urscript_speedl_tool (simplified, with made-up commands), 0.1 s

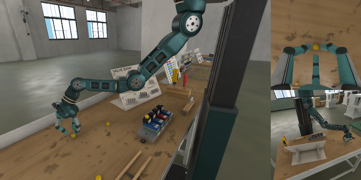R -320 452 563, 0 100 0, 83 0 56, 34, tips 0 -26 153, 22 13 152, -22 13 152. Base. Camera 493, 0 38 93, 100 -1 0

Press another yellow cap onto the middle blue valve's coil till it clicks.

speedl(in_tool([-0.007, 0.013, 0.025, 0.00, 0.00, 0.00]), a=5)
rq_move(196)
set_thumb([0.000, 0.000, 0.000])
set_index([0.000, 0.000, 0.000])
set_middle([0.000, 0.000, 0.000])
set_base([0.000, 0.000, 0.00])
